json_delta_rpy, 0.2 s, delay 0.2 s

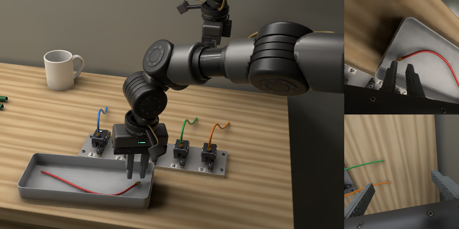R 579 -257 151, 0 0 -100, 0 -100 0, 110. L 699 94 37, 10 -4 -99, 93 36 8, 18. Camera 507 918 753, 12 -82 -55, -99 -17 4

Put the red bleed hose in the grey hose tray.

{"left": {"position": {"x": -0.4, "y": -0.1, "z": 39.0}}}
